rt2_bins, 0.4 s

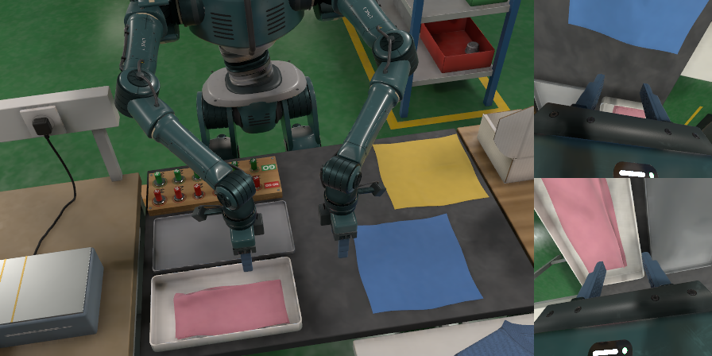R 581 -87 119, 0 0 -100, -100 1 0, 59. L 584 122 121, 0 0 -100, 100 -2 0, 60. Base. Camera 1313 -65 1097, -70 4 -72, 13 99 -7

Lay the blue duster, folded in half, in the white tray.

0 128 128 128 128 128 128 117 128 128 128 128 128 128 117 128 165 127
